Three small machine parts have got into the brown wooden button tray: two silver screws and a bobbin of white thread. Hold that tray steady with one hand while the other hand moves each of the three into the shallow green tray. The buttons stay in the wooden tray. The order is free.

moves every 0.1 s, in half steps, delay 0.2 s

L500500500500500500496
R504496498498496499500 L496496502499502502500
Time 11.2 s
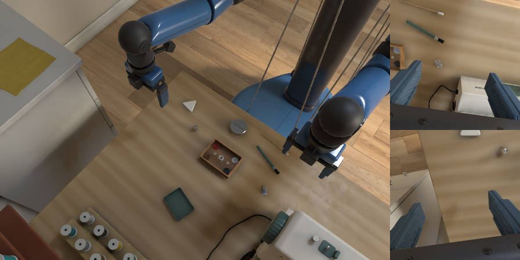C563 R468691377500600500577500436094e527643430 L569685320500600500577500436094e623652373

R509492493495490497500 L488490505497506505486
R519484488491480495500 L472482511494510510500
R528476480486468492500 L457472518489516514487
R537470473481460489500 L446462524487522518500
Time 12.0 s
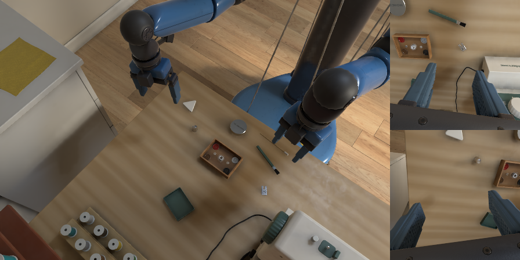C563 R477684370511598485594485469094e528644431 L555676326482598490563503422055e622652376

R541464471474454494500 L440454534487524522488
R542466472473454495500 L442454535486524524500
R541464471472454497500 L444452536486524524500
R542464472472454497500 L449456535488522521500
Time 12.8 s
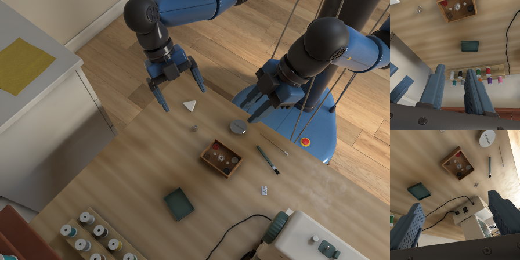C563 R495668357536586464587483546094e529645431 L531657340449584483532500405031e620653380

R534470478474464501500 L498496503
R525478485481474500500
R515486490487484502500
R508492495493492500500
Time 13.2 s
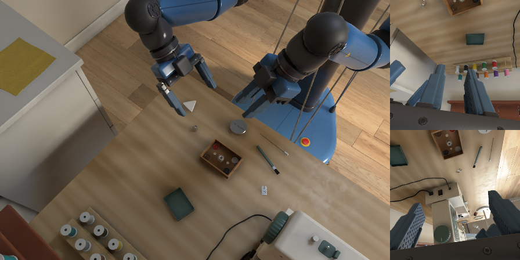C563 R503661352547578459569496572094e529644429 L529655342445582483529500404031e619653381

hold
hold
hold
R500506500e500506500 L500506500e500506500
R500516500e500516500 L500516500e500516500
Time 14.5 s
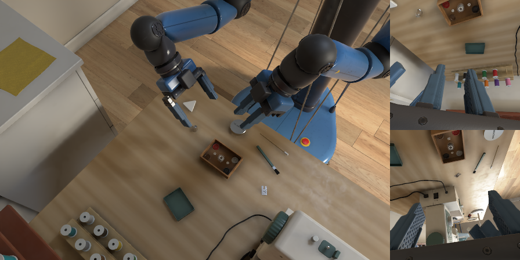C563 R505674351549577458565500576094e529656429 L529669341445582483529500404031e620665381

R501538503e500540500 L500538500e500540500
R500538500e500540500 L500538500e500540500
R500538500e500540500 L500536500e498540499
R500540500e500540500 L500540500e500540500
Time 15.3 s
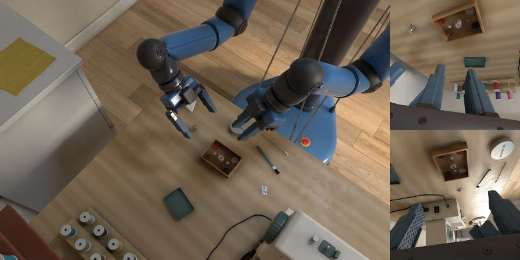C563 R505692351549577458566500576094e529674429 L529687341445582483529500404031e620683381

R500538500e500540500 L502538501e500540500
R502538501e500540500 L500538500e500540500
R502536501e500540500 L500538500e500540500
R500540500e500540500 L500540500e500540500
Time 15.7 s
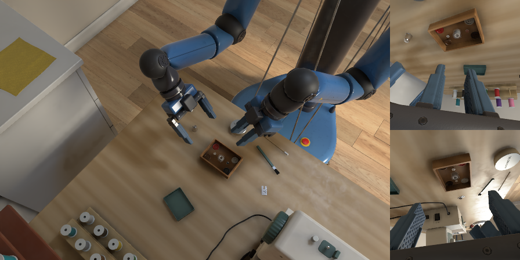C563 R505700351549577458566500576094e529683429 L529695341445582483529500404031e620692381

R500540500e500540500 L500538500e500540500
R500534500e498540499 L500532500e497540498
R500524500e498536496 L500524500e495536497
R500512500e498520499 L499512502e497520498
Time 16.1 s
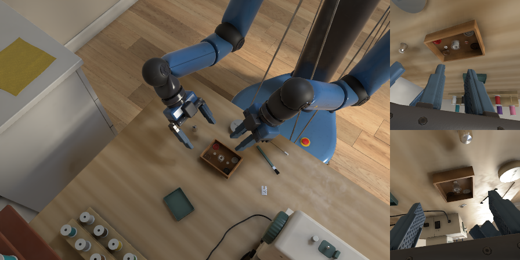C563 R505710351549577458565500576094e529694429 L529705341445582483529500404031e620703381

hold
L502500501
hold
hold
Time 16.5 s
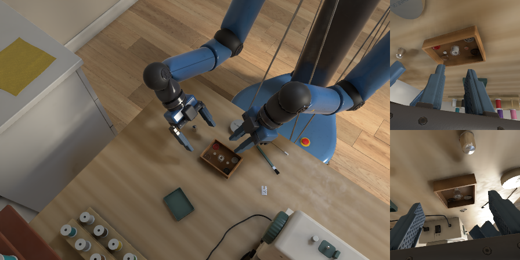C563 R505712351549577458566500576094e529696429 L529707341445582483529500404031e619705381

hold
R513518489500498500500 L490510497
R526534480 L481518496
R528538480500498500500 L475522495
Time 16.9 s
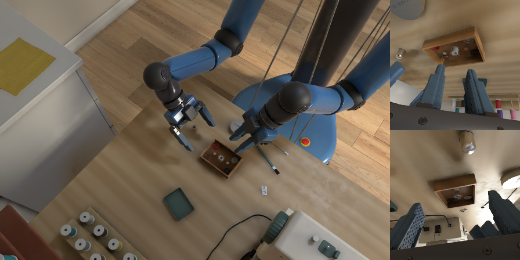C563 R505713351549577458565500576094e529696429 L529708341445582483529500404031e619705381

R525534482 L475522492502498501500
R517526487499498502500 L475522492
R513520489 L475522495
R510516492 L480518495
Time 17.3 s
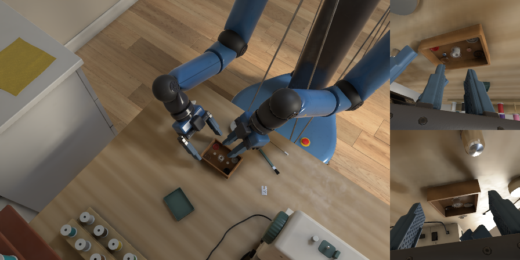C563 R511721346549577459564500577094e532697429 L523713340445582483530501405031e618704380

R510516492 L486514496499498502500
R508510495 L492508498
hold
hold
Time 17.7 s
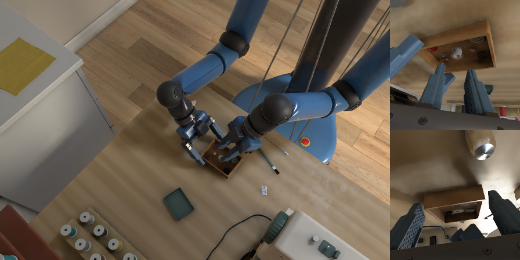C563 R513724344549577459564500577094e533698428 L519716339445582483531501405031e616704380

hold
R500500500500500500497
hold
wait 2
R500500500500500500497
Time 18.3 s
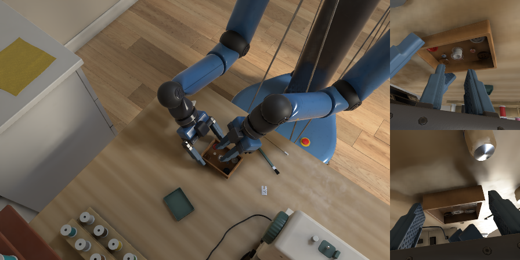C563 R513725344549577459564500577093e534698428 L519716339445582483531500405031e616704380

hold
R500498500500500500497
hold
R500500500500500500497
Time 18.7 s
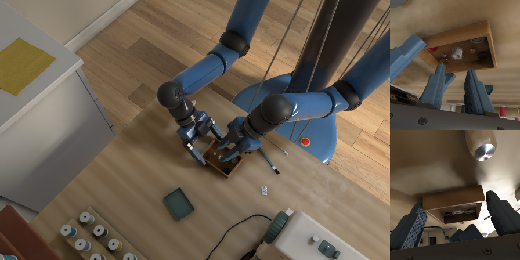C563 R513725344549577459564500577088e534698428 L519716339445582483531500405031e616704380

hold
R500500500500500500497
hold
R502498501500500500497
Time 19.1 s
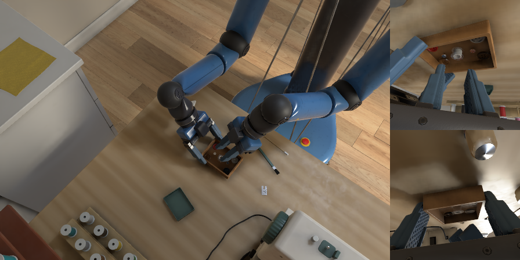C563 R513725344549577459564500577082e534698428 L519716339445582483531500405031e616704380

hold
hold
R500500500
hold
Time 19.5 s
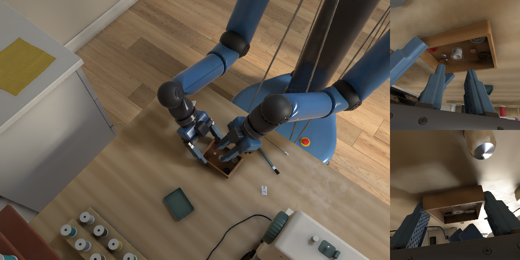C563 R513725344549577459564500577080e534698428 L519716339445582483531500405031e616704380

hold
L496514500
L494530499
L494530499
L496522500
L496518500
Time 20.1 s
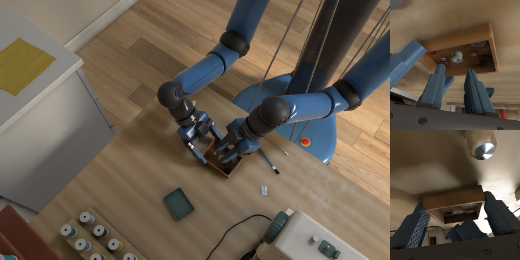C563 R513725344549577459564500577080e534698428 L518721339445582483531500405031e617704380

L497516498
L498510499
hold
hold
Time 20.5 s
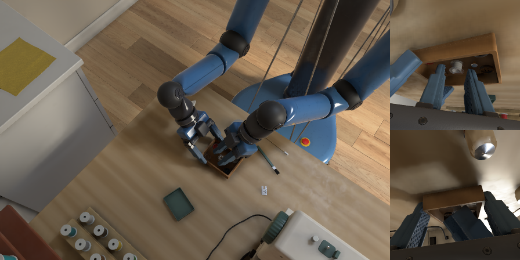C563 R513725344549577459564500577080e534698428 L517724338445582483531500405031e617704381

hold
hold
L500498500500500500497
L500498500500500500496
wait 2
L500500500500500500497
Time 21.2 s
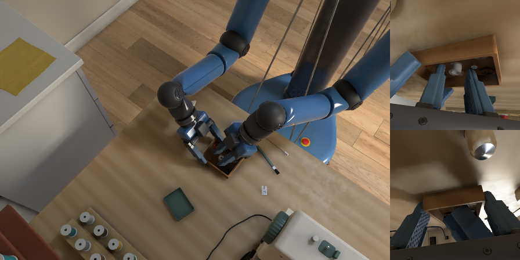C563 R513725344549577459564500577080e534698428 L517724338445582483531500405031e617704381

hold
L500500500500500500497
hold
L502498501500500500497
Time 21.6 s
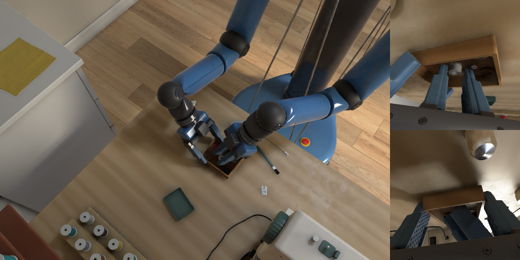C563 R513725344549577459564500577080e534698428 L517725338445582483531500405021e617704381

hold
hold
L500500500
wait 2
L500476500
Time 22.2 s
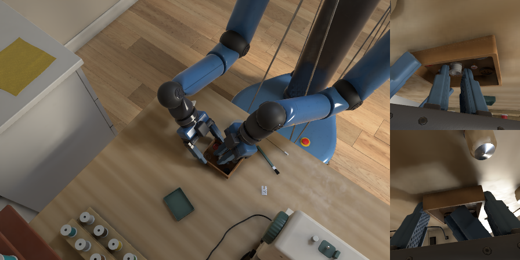C563 R513725344549577459564500577080e534698428 L517725338445582483531501405020e617704381

L496452495
L483450478500496500500
L469462458500490500500
L453476437500486500500
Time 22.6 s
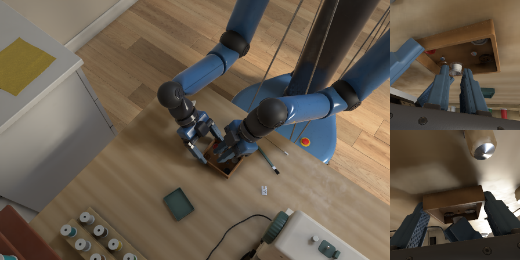C563 R513725344549577459564500577080e534698428 L516718337445582483531500405020e615703380

L445488423500484500500
L441498419500482500500
L441504419500482500500
L445508423500484500500
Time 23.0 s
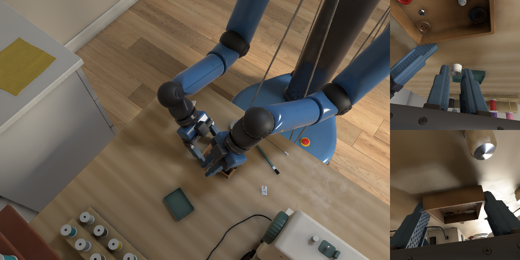C563 R513725344549577459564500577080e534698428 L504714321448582476543501410020e601694370

L452512432500484500500
L462512450497488501500
L475508464497492501500
L488504481
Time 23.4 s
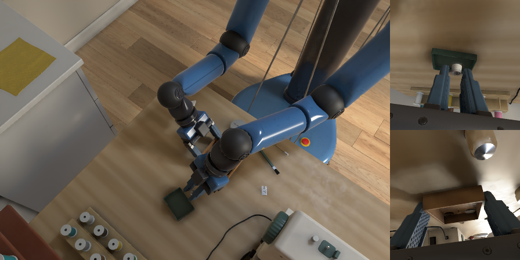C563 R513725344549577459564500577080e534698428 L493716306451582470552500415020e590684363

hold
L500500500
hold
L500502500
L492514498
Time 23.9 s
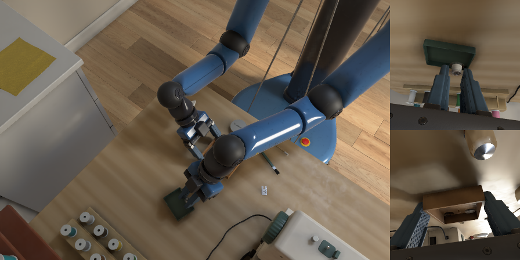C563 R513725344549577459564500577080e534698428 L492717304451582469554500416020e589682361

L485528494
L485526494
L491520495
L497518498
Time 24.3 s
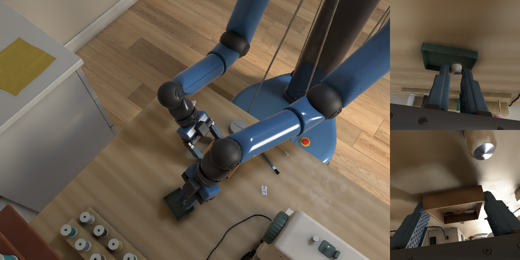C563 R513725344549577459564500577080e534698428 L490721303452582469554500416020e587681361

L500516500
L500510500
L500504500
hold
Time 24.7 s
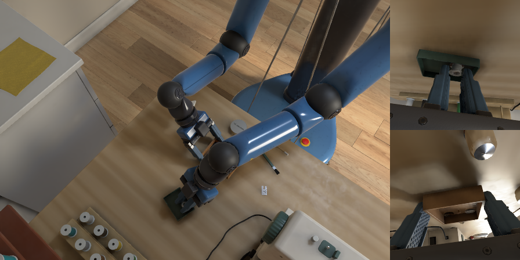C563 R513725344549577459564500577080e534698428 L489725302451582469554500416020e587680360

hold
L500498500500500500505
hold
hold
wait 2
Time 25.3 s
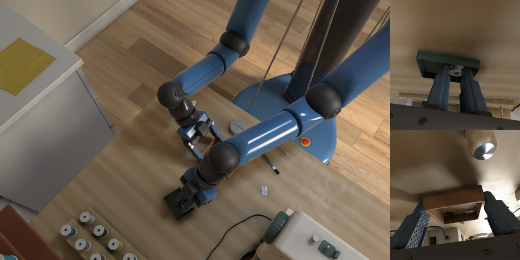C563 R513725344549577459564500577080e534698428 L489725302451582469554500416020e586680360

hold
L508476507
L518456513500500500497
L534456529
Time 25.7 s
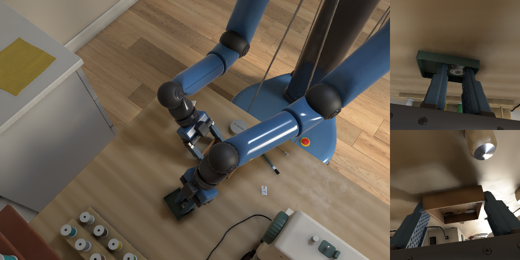C563 R513725344549577459564500577080e534698428 L489724302452582469554500416025e586680360

L551466547
L564478561
L571486568500500500497
L574496572
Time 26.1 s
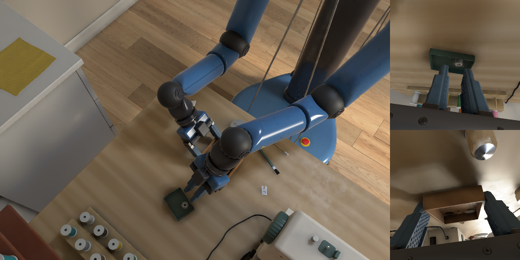C563 R513725344549577459564500577080e534698428 L498716310451582469554500416022e592687364

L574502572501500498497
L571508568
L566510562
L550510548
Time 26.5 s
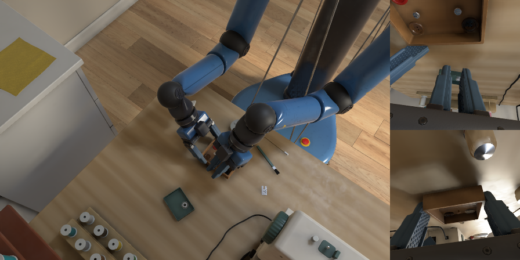C563 R513725344549577459564500577080e534698428 L514715325451582469554500416016e606698374

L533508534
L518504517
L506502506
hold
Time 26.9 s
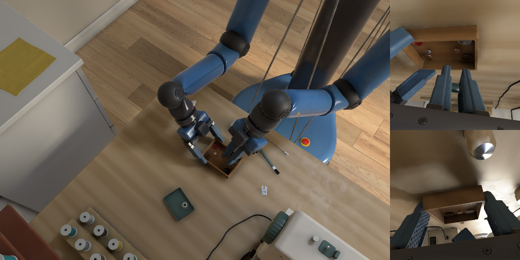C563 R513725344549577459564500577080e534698428 L524716335451582469554500416016e617704381

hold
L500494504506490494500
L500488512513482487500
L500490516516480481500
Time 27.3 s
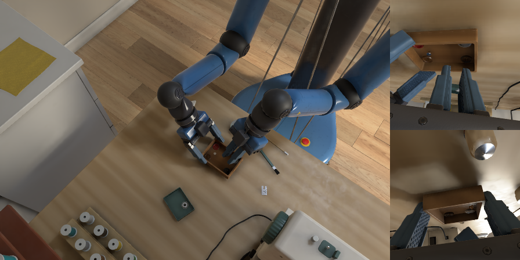C563 R513725344549577459564500577080e534698428 L524717335452582469555500416016e617704382

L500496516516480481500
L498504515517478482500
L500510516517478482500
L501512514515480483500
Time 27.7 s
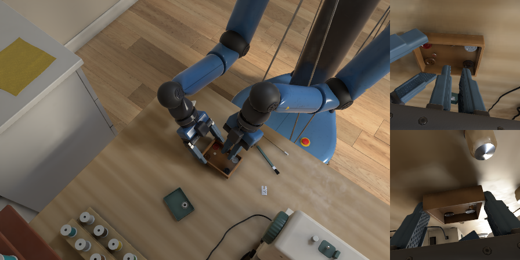C563 R513725344549577459564500577080e534698428 L524715339470592474569502427016e606700379

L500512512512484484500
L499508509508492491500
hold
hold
